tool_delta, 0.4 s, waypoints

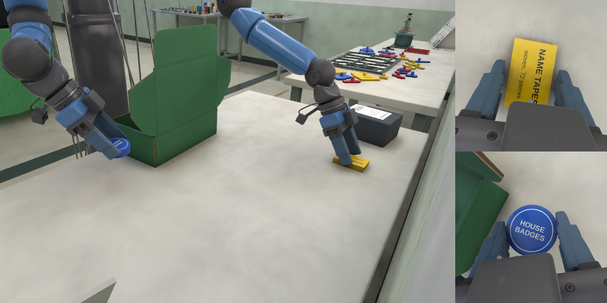R -230 316 617, 56 81 14, 10 11 -99, 55. L 333 383 730, 42 85 -32, -61 0 -80, 58. Base. Camera 408, 2 47 88, 100 -4 0

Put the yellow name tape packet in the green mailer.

R500499499500500500492 L497500505500500501488 B500500500
